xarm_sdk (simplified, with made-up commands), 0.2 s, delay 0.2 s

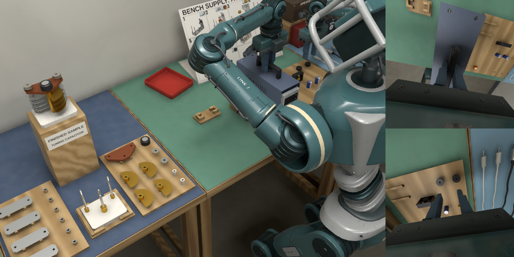R 494 -333 77, 0 0 -100, 0 -100 0, 35. L 386 0 213, 0 0 -100, 0 -100 0, 14. Base. Camera -458 839 1001, 63 -40 -67, -57 -82 -4
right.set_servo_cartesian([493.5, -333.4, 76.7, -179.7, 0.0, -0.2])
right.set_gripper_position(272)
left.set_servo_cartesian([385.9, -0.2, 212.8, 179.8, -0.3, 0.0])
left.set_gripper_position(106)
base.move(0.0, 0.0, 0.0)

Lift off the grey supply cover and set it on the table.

right.set_servo_cartesian([493.4, -333.3, 76.8, -179.8, 0.0, -0.2])
left.set_servo_cartesian([385.0, 0.6, 221.9, 179.8, -0.3, -0.2])
left.set_gripper_position(1)
